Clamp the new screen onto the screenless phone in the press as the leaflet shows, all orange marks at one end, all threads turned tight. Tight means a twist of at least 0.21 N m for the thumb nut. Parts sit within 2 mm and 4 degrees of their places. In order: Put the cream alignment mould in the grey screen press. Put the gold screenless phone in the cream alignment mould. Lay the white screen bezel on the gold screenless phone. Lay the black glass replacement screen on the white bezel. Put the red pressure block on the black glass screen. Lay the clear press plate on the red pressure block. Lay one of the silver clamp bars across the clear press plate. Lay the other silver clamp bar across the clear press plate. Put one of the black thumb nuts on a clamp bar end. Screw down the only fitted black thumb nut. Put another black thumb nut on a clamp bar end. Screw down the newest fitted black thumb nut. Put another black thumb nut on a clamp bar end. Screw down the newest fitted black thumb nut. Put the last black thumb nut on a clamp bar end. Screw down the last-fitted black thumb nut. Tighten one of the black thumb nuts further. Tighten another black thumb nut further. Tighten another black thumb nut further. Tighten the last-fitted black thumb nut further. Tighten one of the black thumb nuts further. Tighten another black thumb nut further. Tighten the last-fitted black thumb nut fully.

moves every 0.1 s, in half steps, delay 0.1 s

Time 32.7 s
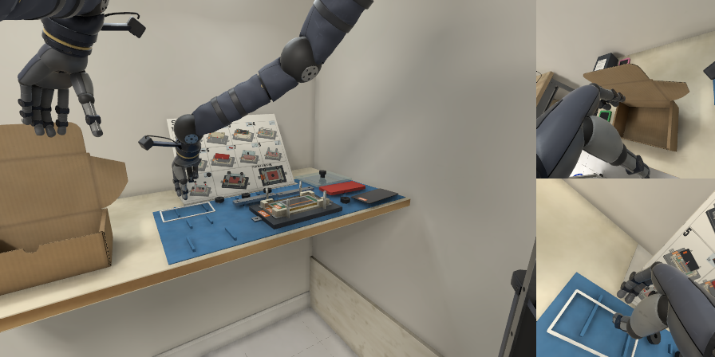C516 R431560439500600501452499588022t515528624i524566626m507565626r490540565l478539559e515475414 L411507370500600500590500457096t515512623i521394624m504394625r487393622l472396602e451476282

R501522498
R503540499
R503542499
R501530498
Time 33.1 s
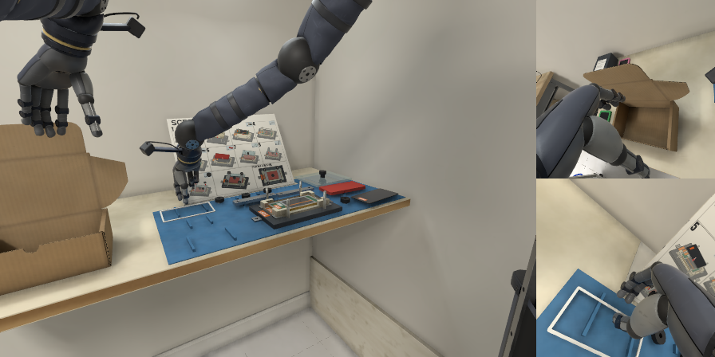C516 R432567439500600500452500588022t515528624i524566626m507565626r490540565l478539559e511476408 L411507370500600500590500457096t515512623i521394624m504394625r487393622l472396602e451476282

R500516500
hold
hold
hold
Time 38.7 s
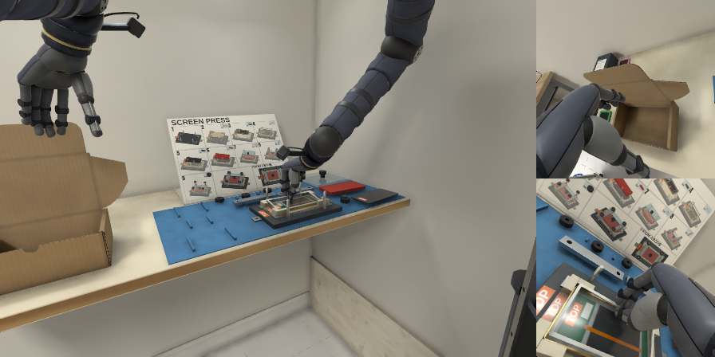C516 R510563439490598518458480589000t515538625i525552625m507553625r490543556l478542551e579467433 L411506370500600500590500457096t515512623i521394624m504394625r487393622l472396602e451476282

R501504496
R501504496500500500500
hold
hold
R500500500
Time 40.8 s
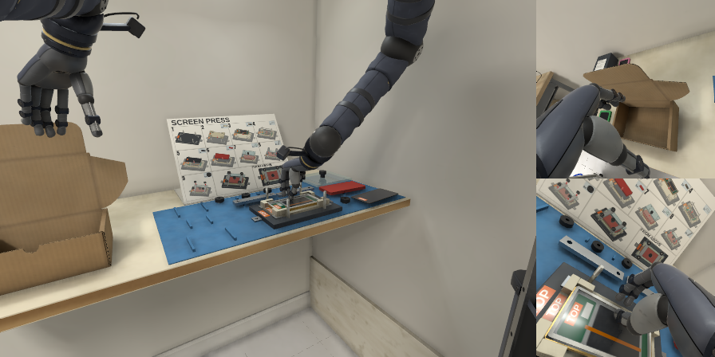C516 R510563439490598518458480589016t516532624i524563626m506563626r490542559l478541554e580467433 L411507370500600500590500457096t515512623i521394624m504394625r487393622l472396602e451476282

Rt499492500r500497504l501498505
Rr500498503
Rt499495501r500499503
Rr500500502l500500502
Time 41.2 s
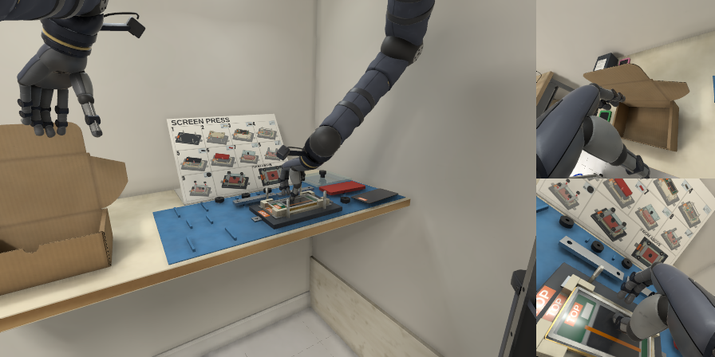C516 R510563439490598518458480589021t515527624i524564625m506564625r490539564l479539559e580467433 L411507370500600500590500457096t515512623i521394624m504394625r487393622l472396602e451476282

Rr500500502
Rt499497501r500501502
hold
Rt499497501
hold
R503502495498500499500t500498501
R507498486492498494500
R511496476487494491500t500498501
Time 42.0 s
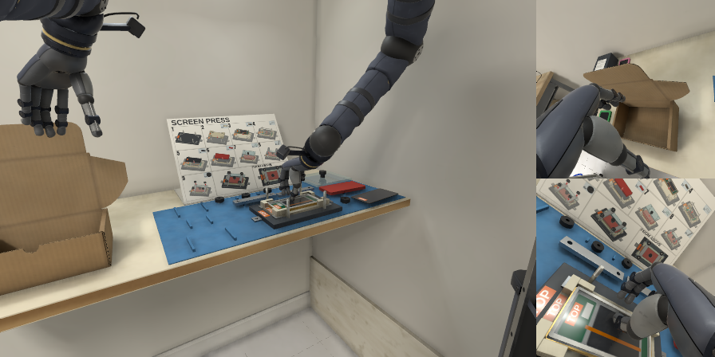C516 R510563438490598516458482589021t515528624i524564625m506564625r490540566l478539560e580466434 L411507370500600500590500457096t515512623i521394624m504394625r487393622l472396602e451476282

R514496473482492488500t500500501
R514500473482494488500t500503500
R507508483487496494500t500504499
R504512491492498497500t500503499
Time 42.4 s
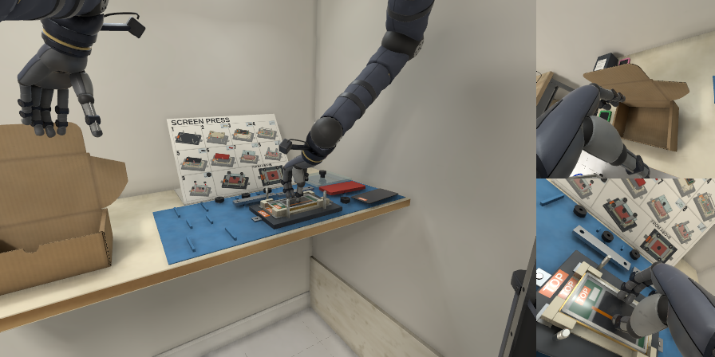C516 R513562432498600503453496588021t515528625i524564625m506564625r490540566l478539560e581463436 L411507370500600500590500457096t515512623i521394624m504394625r487393622l472396602e451476282

R503506492
R504502493
R506502492
R506502492
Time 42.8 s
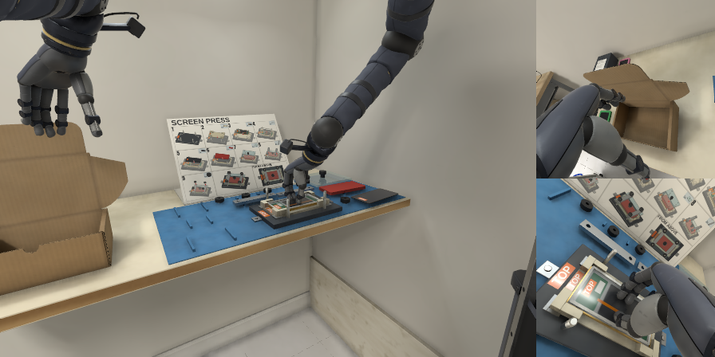C516 R514564430499600501453498588017t515532624i524564625m506564625r490540566l478539560e581463435 L411507370500600500590500457096t515512623i521394624m504394625r487393622l472396602e451476282

Rt500498501
R498500499t500497501
R497498505
R493494510t500496501
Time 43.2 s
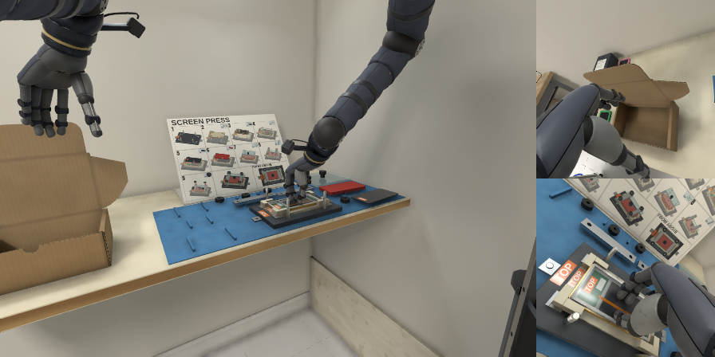C516 R514563430499600501453498588017t515532624i524564625m506564625r490540566l478539560e581463435 L411507370500600500590500457096t515512623i521394624m504394625r487393622l472396602e451476282

R494488513
R494488508t501500500
R498494503t500501499
hold
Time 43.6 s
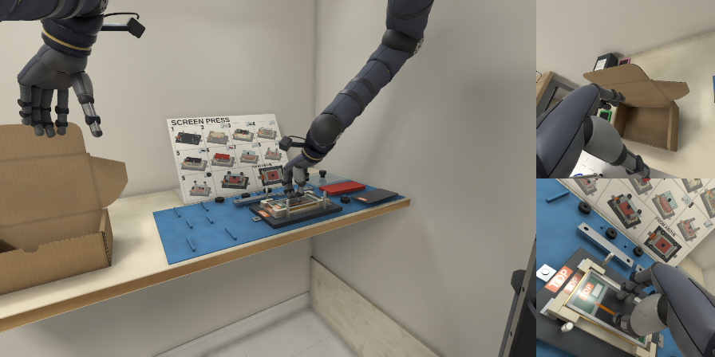C516 R513562432499600501453498588020t515529625i524564625m506564625r490540566l478539560e581462436 L411507370500600500590500457096t515512623i521394624m504394625r487393622l472396602e451476282

Rt500501500
hold
R501502498
R503502495
R504506493
R503512495
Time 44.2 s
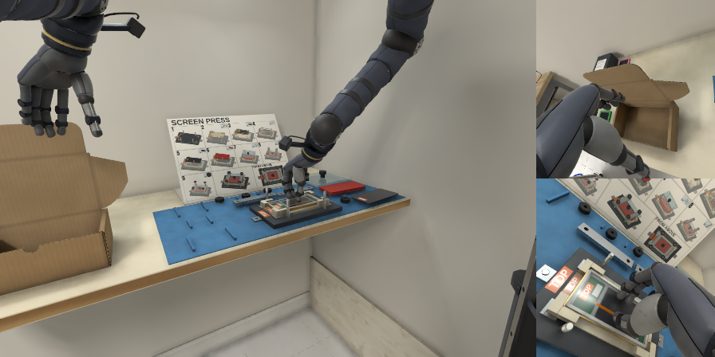C516 R513562431499600501453498588018t515530624i524564625m506564625r490540566l478539560e581462436 L411507370500600500590500457096t515512623i521394624m504394625r487393622l472396602e451476282

R502512497
R501506496
R503502492
R504502491t500499500
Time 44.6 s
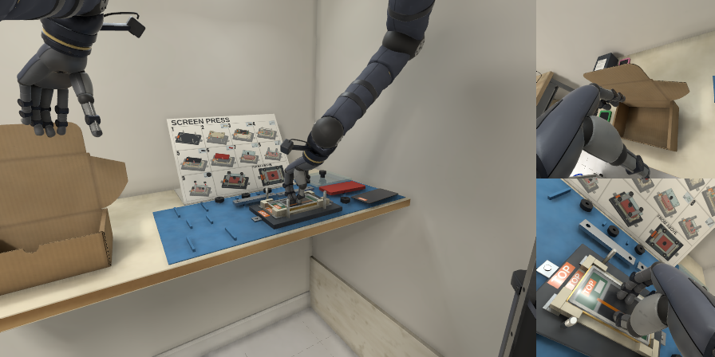C516 R514563430499600501453498588017t515532624i524564625m506564625r490540566l478539560e581463435 L411507370500600500590500457096t515512623i521394624m504394625r487393622l472396602e451476282

R504502491t500498500
hold
R500500500t500496501
R497498505
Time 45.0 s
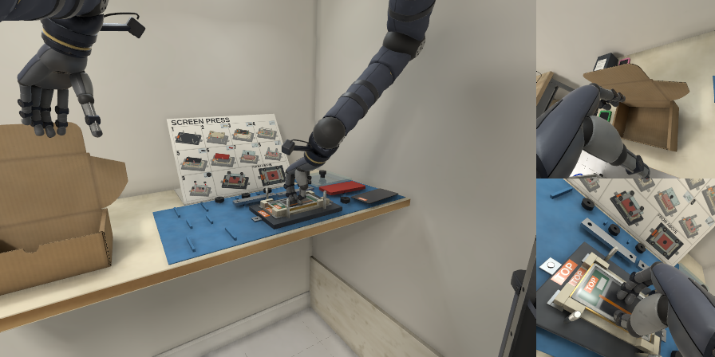C516 R514564429499600501453498588017t515532624i524564625m506564625r490540566l478539560e582463435 L411507370500600500590500457096t515512623i521394624m504394625r487393622l472396602e451476282

R493494510
R494488513
R496488509t500501500
R498494503
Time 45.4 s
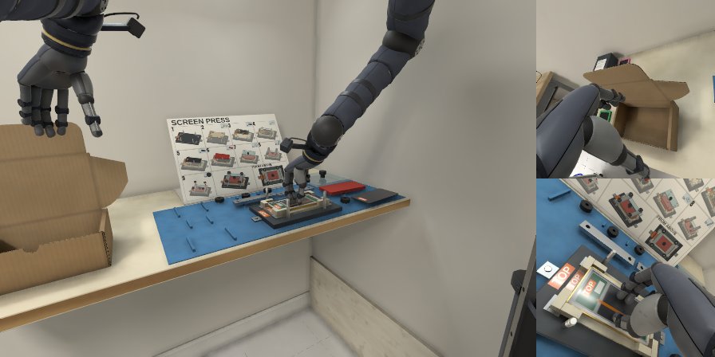C516 R513562431499600501453498588020t515529625i524564625m506564625r490540566l478539560e581462436 L411507370500600500590500457096t515512623i521394624m504394625r487393622l472396602e451476282

hold
hold
hold
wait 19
R502468501t500492500i500508501m500508501
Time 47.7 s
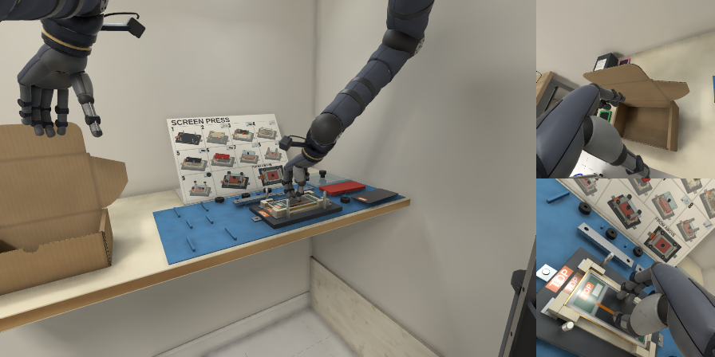C516 R513562431499600501453498588019t515530625i524564625m506564625r490540566l478539560e581462436 L411507370500600500590500457096t515512623i521394624m504394625r487393622l472396602e451476282

R508440503t500484500i500516501m500516501
R538444511500498500500t500477500i500523500m500523500
R570462521t500474500i500525500m500525500
R589480526500498500500m500517499
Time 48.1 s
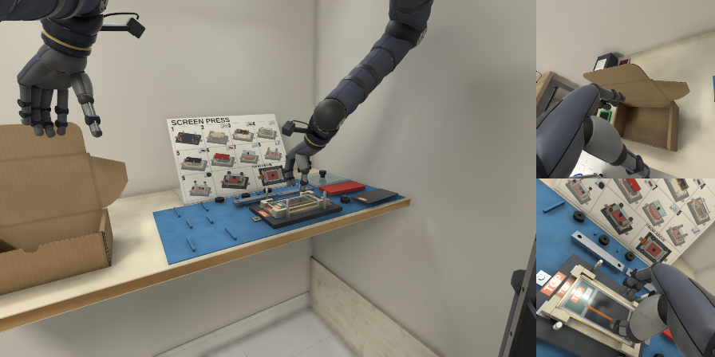C516 R519551433499600502452498588057t515511625i524583626m507584626r490540566l478539560e587450441 L410507370500600500590500457096t515512623i521394624m504394625r487393622l472396602e451476282

R596494529500498500500
R598500530500496500500
R598500530
R598500530498498499500
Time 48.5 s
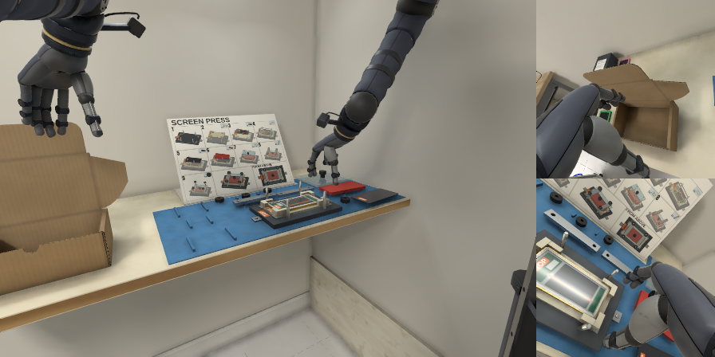C516 R540550440498600502450498587084t515497625i524596626m507596625r490540566l478539560e592435443 L411507370500600500590500457096t515512623i521394624m504394625r487393622l472396602e451476282

R598500530498498499500
R598500530500496500500
R598504530
R596512529501498498500
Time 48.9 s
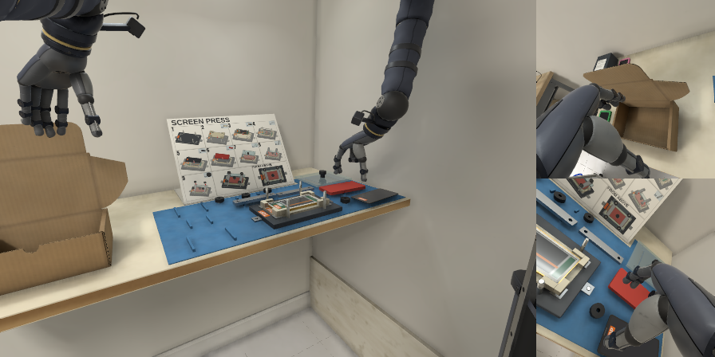C516 R562550447499600501448498585084t515497625i524596626m507596625r490540566l478539560e593427444 L411507370500600500590500457096t515512623i521394624m504394625r487393622l472396602e451476282

R589526526501498498500
R564544519500498500500
R537554510
R515536506
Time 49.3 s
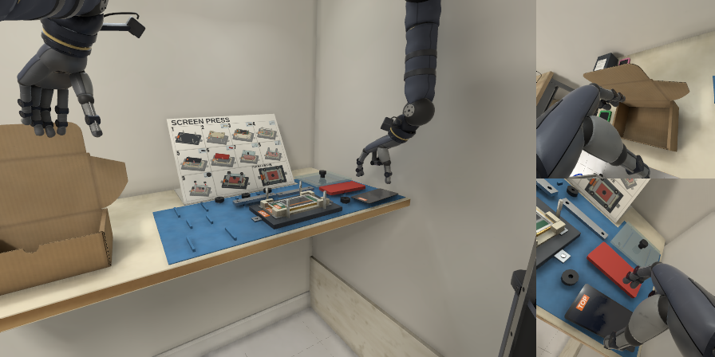C516 R578557452499600501446498584084t515497625i524596626m507596625r490540566l478539560e596434442 L411507370500600500590500457096t515512623i521394624m504394625r487393622l472396602e451476282

R503512502
hold
hold
R498500499
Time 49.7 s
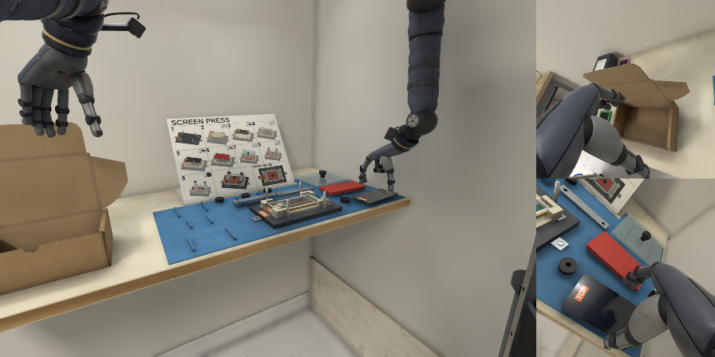C516 R579560452499600501447498584084t515497625i524596626m507596625r490540566l478539560e596435441 L411507370500600500590500457096t515512623i521394624m504394625r487393622l472396602e451476282

hold
R500512500
R498532499e497532493
R497542498
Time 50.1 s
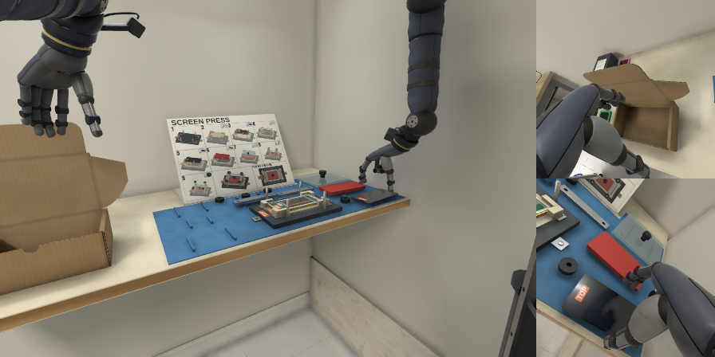C516 R579562452499600501447498585084t515497625i524596626m507596625r490540566l478539560e596438441 L411507370500600500590500457096t515512623i521394624m504394625r487393622l472396602e451476282

R498536499
R501524498
hold
hold
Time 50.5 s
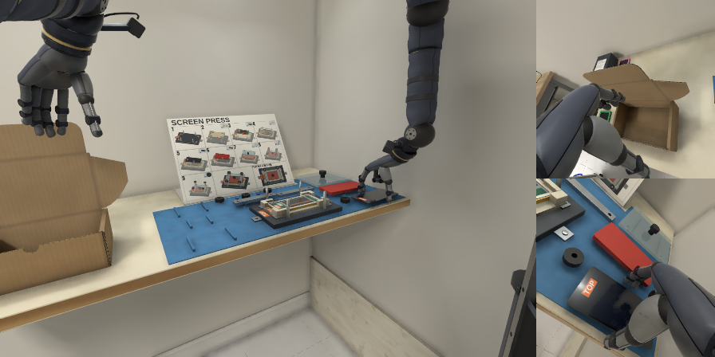C516 R579569452499600501447498585084t515497625i524596626m507596625r490540566l478539560e596444439 L411507370500600500590500457096t515512623i521394624m504394625r487393622l472396602e451476282

hold
hold
Rt500503499i500497499m500495500
R502498501
Rt500504500i500497500m500495501
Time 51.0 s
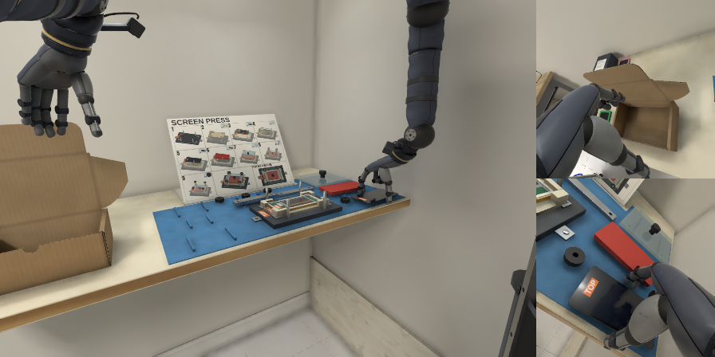C516 R579569452499600501447498585080t515499624i524594625m507594625r490540566l478539560e596444439 L411507370500600500590500457096t515512623i521394624m504394625r487393622l472396602e451476282

Rt500506500i500494500m500495500
Rt500506500m500495500
Rt500505500i500495500m500495500
Rt500501500i500495500m500499500
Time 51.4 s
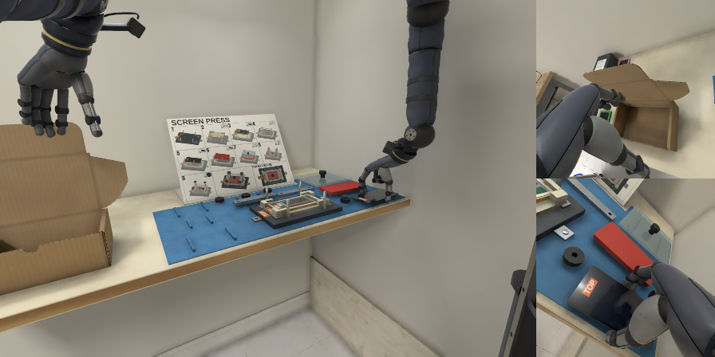C516 R579569452499600501447498585069t515504624i524588625m506588625r490540566l478539560e596444439 L411507370500600500590500457096t515512623i521394624m504394625r487393622l472396602e451476282

Rt500505500i500498500m500499499
Rt500509500i500497500m500497499r500500497l501500497
Rm500497500
Rt500509500i500496500m500496500r500500497
R500500500m500495500r500500497l501500498
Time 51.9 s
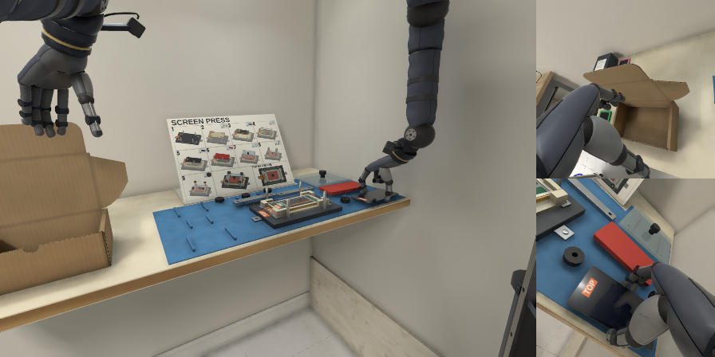C516 R579569452499600501447498585067t515505624i524588625m507588625r490540563l479539557e596444439 L411507370500600500590500457096t515512623i521394624m504394625r487393622l472396602e451476282

Rl500500498
Rr500500497l500500498
Rl500500498
R498482499
R498452499t501509500r500501498l500501498
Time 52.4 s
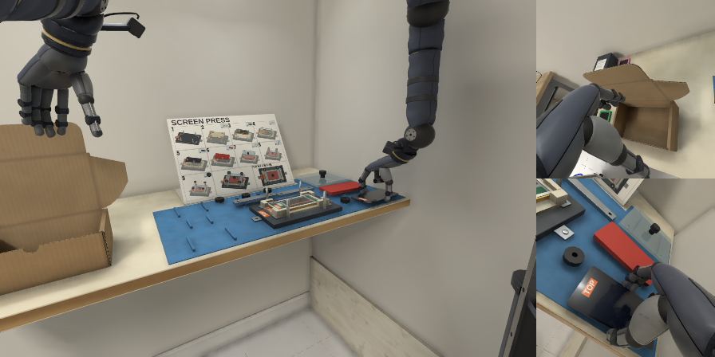C516 R579568452499600501447498585067t515505624i524587625m507587625r490540559l479539554e596442439 L411507370500600500590500457096t515512623i521394624m504394625r487393622l472396602e451476282

R485428494
R460418487
R434432479500502500500r500502499l500501499
R414460473500504500500
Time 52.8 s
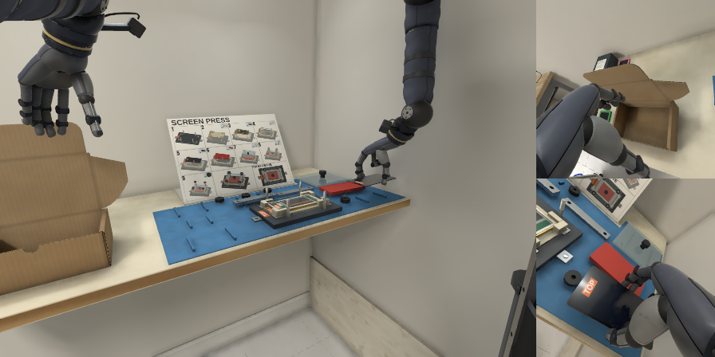C516 R571552450499600502447498585067t515505624i524587625m507587625r490541558l478541552e594428444 L411507370500600500590500457096t515512623i521394624m504394625r487393622l472396602e451476282

R404482471
R399494470499502502500
R399500468499502502500
R399500468500502500500
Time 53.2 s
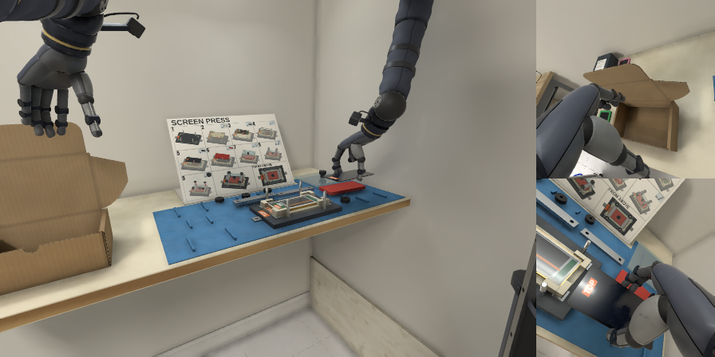C516 R549550443499600501449498586067t515505624i524587625m507587625r490542557l478541552e593432444 L411507370500600500590500457096t515512623i521394624m504394625r487393622l472396602e451476282

R398500469500504500500
R398500469
R399500468502502501500e471566490
R399500468502504501500
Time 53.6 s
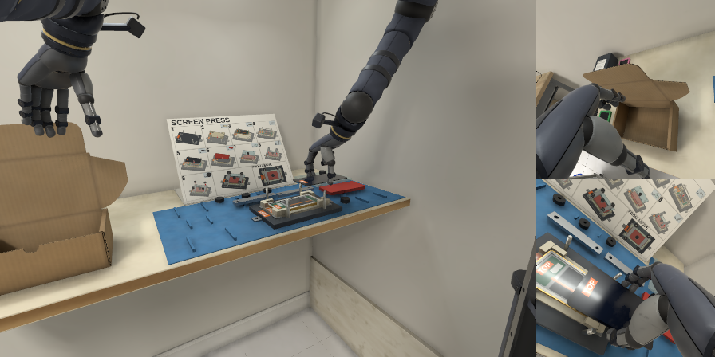C516 R527550436499600502451498587067t515505624i524587625m507587625r490542557l478541552e589445442 L411506370500600500590500457096t515512623i521394624m504394625r487393622l472396602e451476282

R416518474
R446550483
R472558491
R491542496
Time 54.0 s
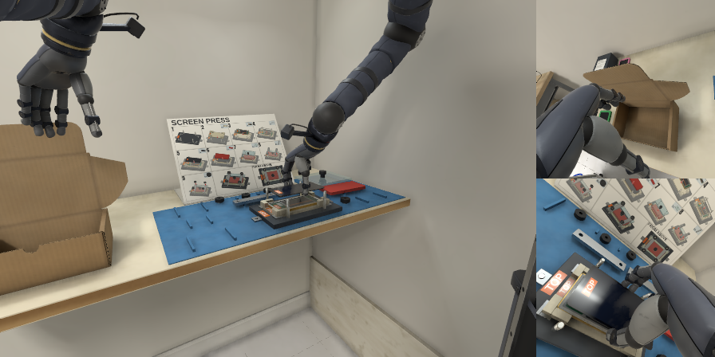C516 R513558432499600502452498588067t515505624i524587625m507587625r490542557l478541552e582460437 L411507370500600500590500457096t515512623i521394624m504394625r487393622l472396602e451476282

R500524500
hold
hold
hold
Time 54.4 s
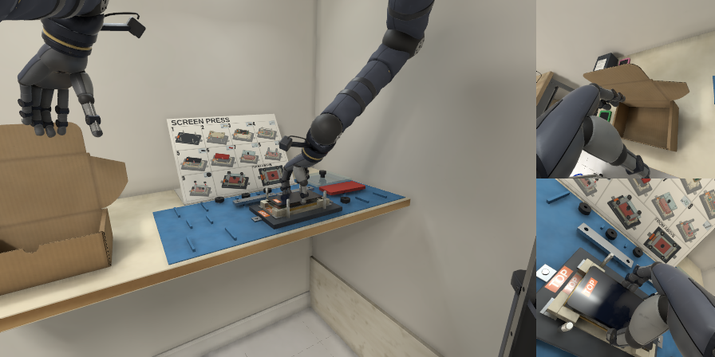C516 R513561432499600502452498588067t515505624i524587625m507587625r490542557l478541552e581462436 L411507370500600500590500457096t515512623i521394624m504394625r487393622l472396602e451476282

R500502500501502498500
R500506500501502496500
R500508500
R501510498
R501510498
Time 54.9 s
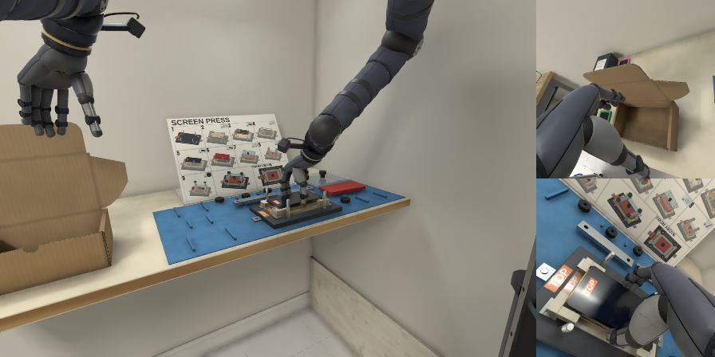C516 R513563432501600502453498588067t515505624i524587625m507587625r490542557l478541552e581464435 L411507370500600500590500457096t515512623i521394624m504394625r487393622l472396602e451476282

R501508498
R500506500
R500504500
hold
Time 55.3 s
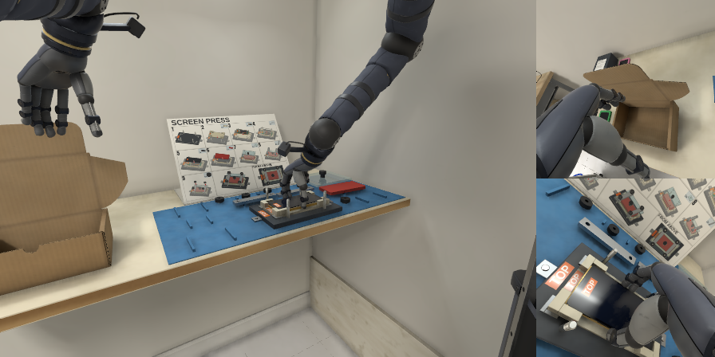C516 R513565432501600502453498588067t515505624i524587625m507587625r490542557l478541552e580464435 L411507370500600500590500457096t515512623i521394624m504394625r487393622l472396602e451476282

hold
R500502500t500504500i500498500m500498500
Rt500499500i500499500m500499500
Rt500499500i500502500m500502500
Rt500498500i500503500m500503500
Rt500497500i500504500m500504500
Rt500493500i500507500m500507500r500500502l500500502
Rl501498503
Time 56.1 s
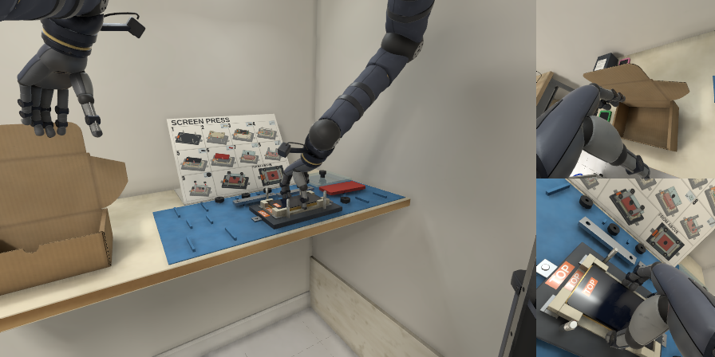C516 R513565432501600502453498588077t515501624i524593625m507593625r490542558l478541552e580465435 L411507370500600500590500457096t515512623i521394624m504394625r487393622l472396602e451476282

Rr500497504l501497503
Rt500499500r500497504l501498503
Rr500498504
Rl500500502
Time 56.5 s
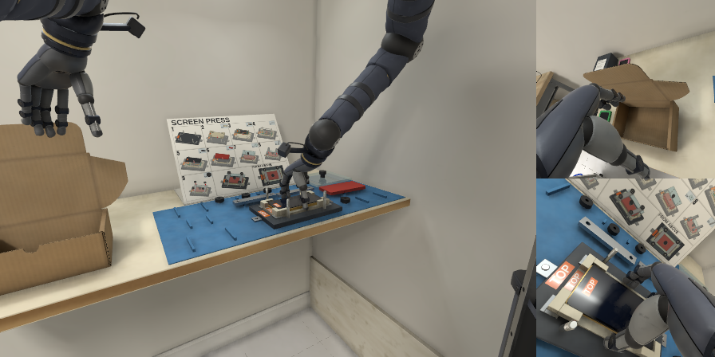C516 R513565432501600502453498588085t515497624i524596625m507596625r490539563l479539556e580465435 L411507370500600500590500457096t515512623i521394624m504394625r487393622l472396602e451476282

Rt500501500r500500502l500500502
Rr500500502
Rl500500502
Rr500501501
R500482500r500501501l500501501
R500450500
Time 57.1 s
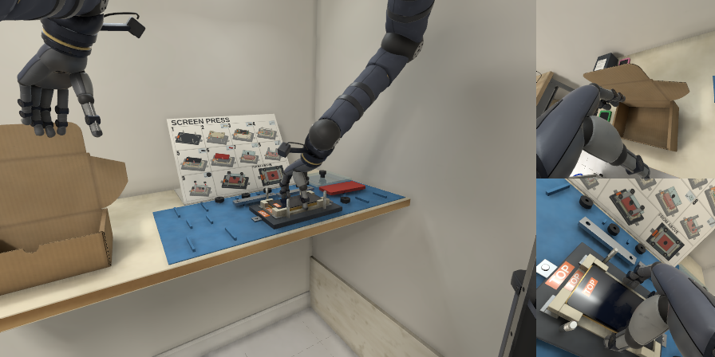C516 R513564432501600502453498588084t515498624i524596625m507596625r491540565l479538559e581464435 L411507370500600500590500457096t515512623i521394624m504394625r487393622l472396602e451476282

R514432512
R535434531500502500500
R558454549500504500500
R573480564
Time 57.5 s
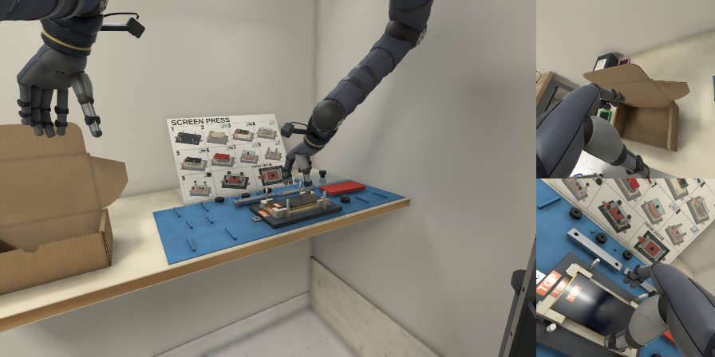C516 R518551436501600502454498589084t515498624i524596625m507596625r491540566l478539559e586450441 L411507370500600500590500457096t515512623i521394624m504394625r487393622l472396602e451476282

R580496574499504502500
R582500575
R583500573500504500500
R583500573500504500500
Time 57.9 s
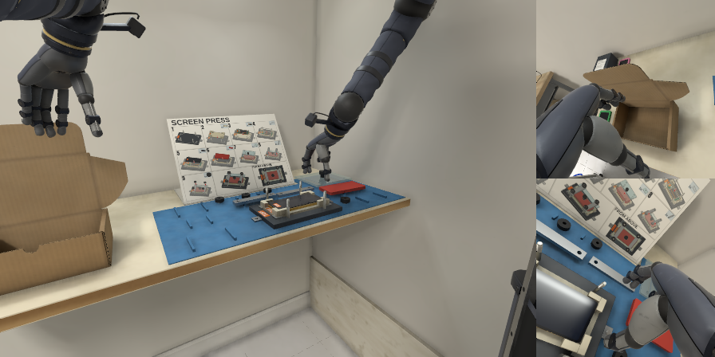C516 R536550452500600502456498590084t515498624i524596625m507596625r491540566l478539559e591435444 L411507370500600500590500457096t515512623i521394624m504394625r487393622l472396602e451476282

R582504572499504502500
R582512572499504502500
R569528562500504500500
R547548541
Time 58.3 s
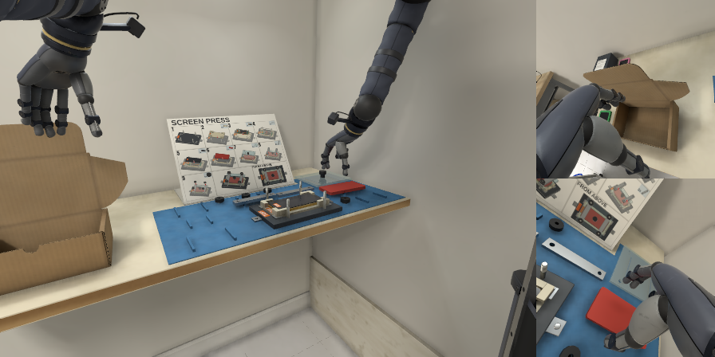C516 R554552468499600501459499591084t515498624i524596625m507596625r491540566l478539559e592430444 L411507370500600500590500457096t515512623i521394624m504394625r487393622l472396602e451476282

R525548520e498544492
R510524507
hold
hold
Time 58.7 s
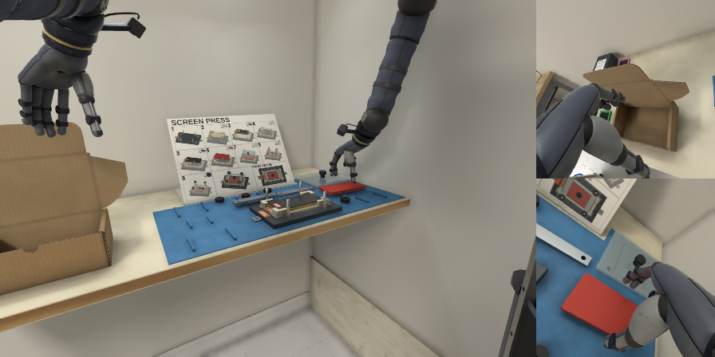C516 R559559472499600501460499591084t515498624i524596625m507596625r491540566l478539559e592436443 L411507371500600500590500457096t515512623i521394624m504394625r487393622l472396602e451476282

hold
hold
R500522500
R500544500
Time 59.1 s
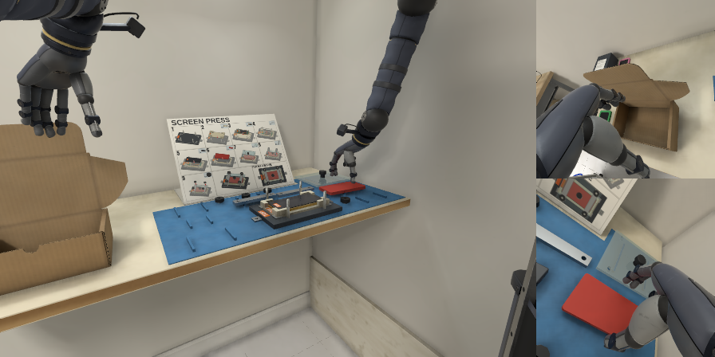C516 R559560472499600502460498591084t515498624i524596625m507596625r491540566l478539559e592438443 L411507370500600500590500457096t515512623i521394624m504394625r487393622l472396602e451476282

R498544499
R497530501
R500516500
hold
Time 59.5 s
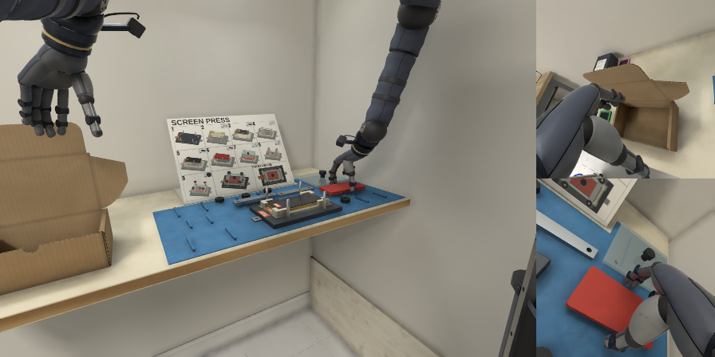C516 R558568472499600501460499591084t515498624i524596625m507596625r491540566l478539559e592445440 L411507370500600500590500457096t515512623i521394624m504394625r487393622l472396602e451476282

hold
hold
Rt500507500i500494500m500495500
R498498499
Rt500507500i500494500m500495500
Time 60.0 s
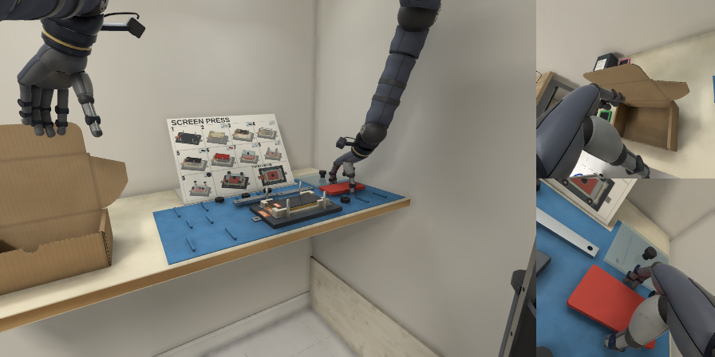C516 R558568472499600501460498591077t515501624i524593625m507594625r491540566l478539559e592445440 L411507370500600500590500457096t515512623i521394624m504394625r487393622l472396602e451476282

Rt500506500i500494500m500495500
R501500498t500506500i500494500m500495500
Rt500501500i500499500m500495500
Rt500505500i500498500m500499500
